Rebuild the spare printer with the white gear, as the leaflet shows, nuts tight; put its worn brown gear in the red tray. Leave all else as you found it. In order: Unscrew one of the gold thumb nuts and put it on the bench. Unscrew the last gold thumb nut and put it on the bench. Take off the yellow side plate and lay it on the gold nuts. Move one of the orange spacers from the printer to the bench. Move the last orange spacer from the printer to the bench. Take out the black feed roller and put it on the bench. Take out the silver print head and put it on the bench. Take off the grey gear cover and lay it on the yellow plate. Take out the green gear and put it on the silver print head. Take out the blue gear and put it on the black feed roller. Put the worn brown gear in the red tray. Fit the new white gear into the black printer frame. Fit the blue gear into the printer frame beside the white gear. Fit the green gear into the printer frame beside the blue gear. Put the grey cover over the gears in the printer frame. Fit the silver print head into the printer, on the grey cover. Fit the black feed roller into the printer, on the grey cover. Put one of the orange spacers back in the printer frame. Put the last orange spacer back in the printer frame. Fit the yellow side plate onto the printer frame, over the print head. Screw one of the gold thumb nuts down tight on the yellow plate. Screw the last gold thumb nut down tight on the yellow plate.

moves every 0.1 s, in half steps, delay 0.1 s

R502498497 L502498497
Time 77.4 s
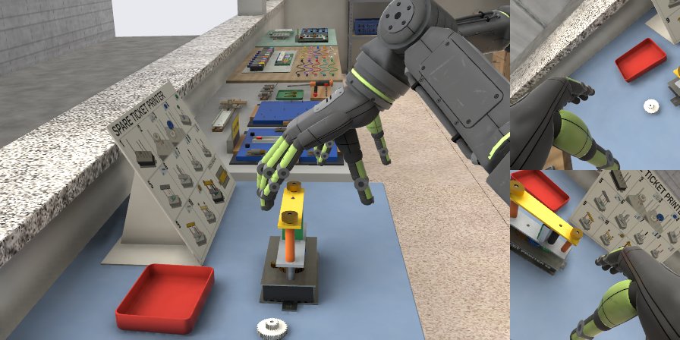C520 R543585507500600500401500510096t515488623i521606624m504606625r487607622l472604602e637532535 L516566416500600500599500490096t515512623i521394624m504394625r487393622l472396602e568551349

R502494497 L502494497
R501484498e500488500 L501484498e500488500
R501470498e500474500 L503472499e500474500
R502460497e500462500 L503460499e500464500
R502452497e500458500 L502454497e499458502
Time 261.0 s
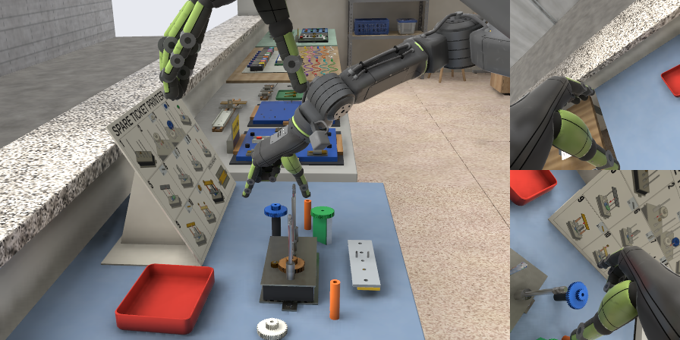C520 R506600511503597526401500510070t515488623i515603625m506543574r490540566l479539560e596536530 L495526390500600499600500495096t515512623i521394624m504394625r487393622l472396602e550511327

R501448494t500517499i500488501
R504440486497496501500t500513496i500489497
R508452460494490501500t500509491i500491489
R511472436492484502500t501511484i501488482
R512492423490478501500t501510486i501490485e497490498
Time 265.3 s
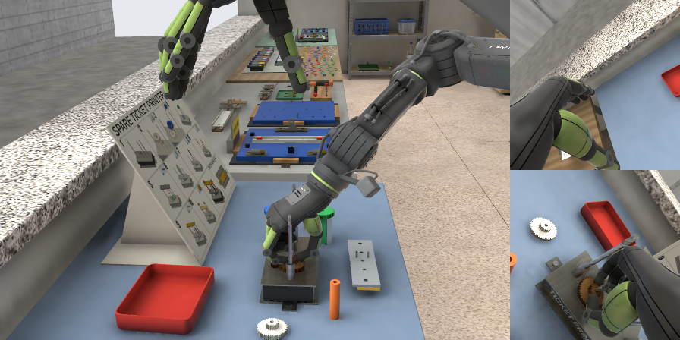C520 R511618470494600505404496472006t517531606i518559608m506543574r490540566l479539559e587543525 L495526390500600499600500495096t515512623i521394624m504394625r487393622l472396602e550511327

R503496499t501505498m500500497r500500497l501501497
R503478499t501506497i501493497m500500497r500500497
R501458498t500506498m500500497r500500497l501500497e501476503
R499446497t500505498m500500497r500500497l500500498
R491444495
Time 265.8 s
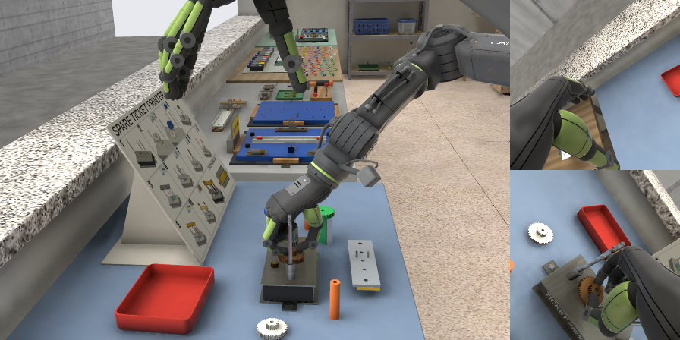C520 R511611470494600505404496472004t518532606i518559608m506543569r490540561l479539555e588539526 L495526391500600499600500495096t515512623i521394624m504394625r487393622l472396602e550511327

R465456488m500500497r500500497l500500498
R433474483
R415494478m500500497r500501497l500501498
R407506476e427498443
R405512475499500502500
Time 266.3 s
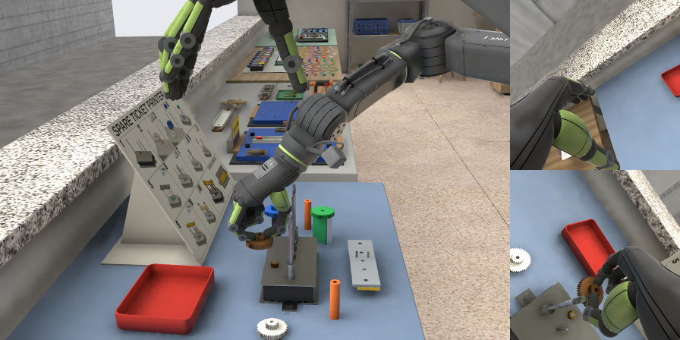C520 R492606465495600504404497472004t518532607i518559608m506543565r491541557l479540552e575537517 L494526390500600499600500495096t515512623i521394624m504394625r487393622l472396602e550512327

R405510475m500501498r499501499l500501499
R404510476
R406514478
R416522479m500501499r500502499l500501499
R432530482
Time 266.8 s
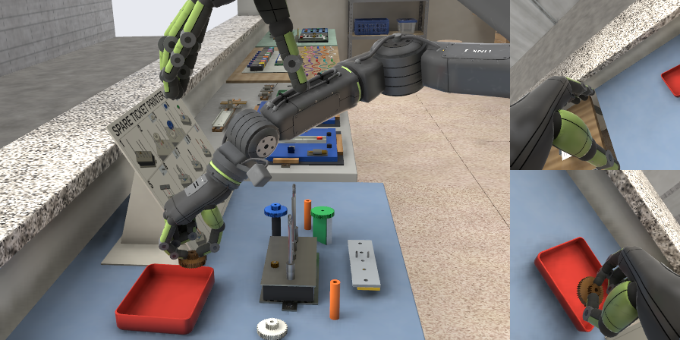C520 R466610459495600504404496472004t518532607i518559608m506545563r490542556l478541551e558544497 L495526390500600499600500495096t515512623i521394624m504394625r487393622l472396602e550512327

R460536489e473532441
R484534495
R497520501
hold
hold
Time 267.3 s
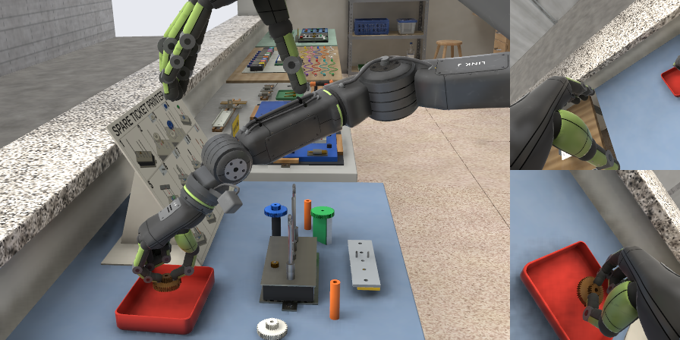C520 R460618458495600504404496472005t518532607i518559608m506545562r490543556l478542551e554549489 L495526390500600500600500495096t515512623i521394624m504394625r487393622l472396602e550511327

hold
hold
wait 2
R506496499
hold
hold
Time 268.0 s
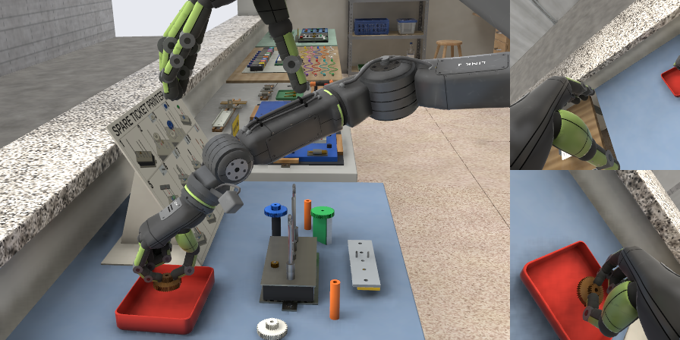C520 R460617458494600504404496472005t518532607i518559608m506545562r490543556l478542551e555549489 L495526390500600500600500495096t515512623i521394624m504394625r487393622l472396602e550511327

hold
R503518499
R503536499
R504538498
R503528499
R503516499501500503500
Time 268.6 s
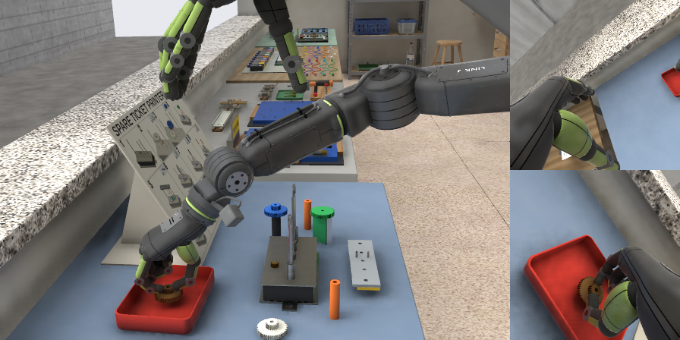C520 R460624458495600504404496472005t518532607i518559608m506545562r490543556l478542550e554553487 L495526390500600500600500495096t515512623i521394624m504394625r487393622l472396602e550511327

hold
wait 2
Rt500504498i501494497
Rt500501499i500498499
Rt500499500i500501500
Rt500496501i500503500
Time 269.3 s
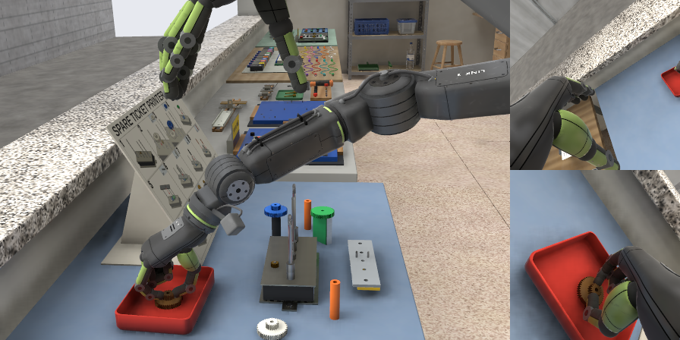C520 R460626458494600504404495472005t518533606i518560608m506545562r490543556l478542550e554554487 L495526390500600500600500495096t515512623i521394624m504394625r487393622l472396602e550511327

Rt500494501i500505500
Rt499491501i499509500m500499505r500498504l500498504
Rt499492501i499507500m500498507l500499503
Rt499493500i499504499m500499508r500498507l501498506
R506496499m500500506l501499502
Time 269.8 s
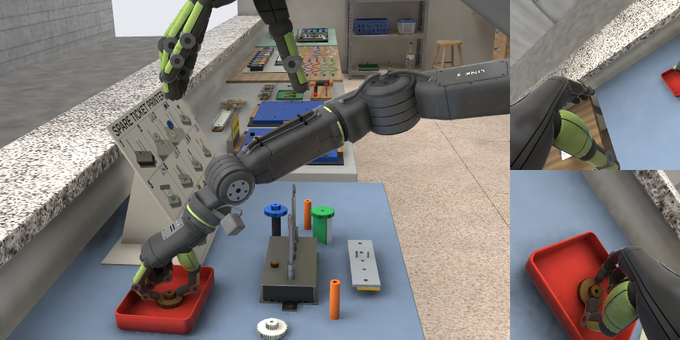C520 R460626458494600504404495472017t517524607i517569608m506543568r490541559l478541553e554554487 L495526390500600500600500495096t515512623i521394624m504394625r487393622l472396602e550511327

R509478496i500499500m500500505r500500504l501498503
R516458493t500499500r500500502l501499503
R543454479500500500500t500504500r500500502
R577464463t500505500m500500501r500500502l500500502e519452549
R594474454e523456547
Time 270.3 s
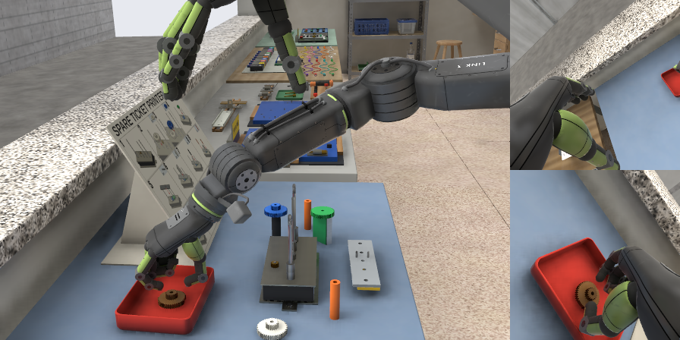C520 R467619454494600504404495472018t517523606i517568608m506543574r490541565l479539558e558545496 L495526390500600500600500495096t515512623i521394624m504394625r487393622l472396602e550511327

R599484453l500500501
R599488450
R596490451499500497500
R588500456e509498512
R578512461e504506505
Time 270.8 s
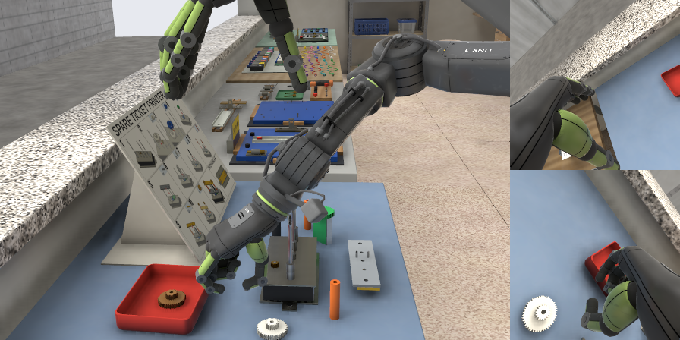C520 R493615442493600504404495472015t517526606i517568608m506543574r490541566l479539559e563542505 L495526390500600500600500495096t515512623i521394624m504394625r487393622l472396602e550511327

R551524475501500498500
R522532490
R508524495
hold
hold
